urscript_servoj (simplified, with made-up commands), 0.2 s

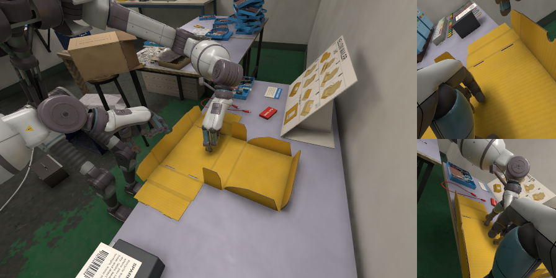R joints 89 65 -83 137 45 -39 28, 528 -75 112, 16 18 -97, 55 80 24, 59, tips 23 4 153, 21 113 155, 8 54 93. L joints 79 40 -61 96 86 -66 -45, 689 67 18, 1 0 -100, -3 100 0, 41, tips 22 -16 147, 21 -101 149, 9 -54 93. Torso joints 429. Base. Camera 878 -413 533, -29 66 -70, 93 36 -5
right: servoj([1.5608, 1.1285, -1.4447, 2.3927, 0.7866, -0.6820, 0.4887])
right: rq_move(129)
right: set_thumb([0.023, 0.004, 0.153])
right: set_index([0.021, 0.113, 0.155])
right: set_middle([0.008, 0.054, 0.093])
left: servoj([1.3827, 0.6908, -1.0704, 1.6800, 1.5079, -1.1551, -0.7844])
left: rq_move(167)
left: set_thumb([0.022, -0.016, 0.147])
left: set_index([0.021, -0.101, 0.149])
left: set_middle([0.009, -0.054, 0.093])
set_torso([0.429])
set_base([0.000, 0.000, 0.0000])

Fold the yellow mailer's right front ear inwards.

right: servoj([1.6405, 1.1789, -1.5270, 2.3761, 1.0604, -0.5487, 0.1543])
right: rq_move(126)
right: set_thumb([0.021, 0.002, 0.153])
right: set_middle([0.008, 0.055, 0.093])
left: servoj([1.3659, 0.6835, -1.0761, 1.6546, 1.5172, -1.1478, -0.8150])
left: rq_move(169)
left: set_thumb([0.022, -0.016, 0.146])
left: set_index([0.022, -0.099, 0.150])
set_base([0.000, 0.000, -0.0001])
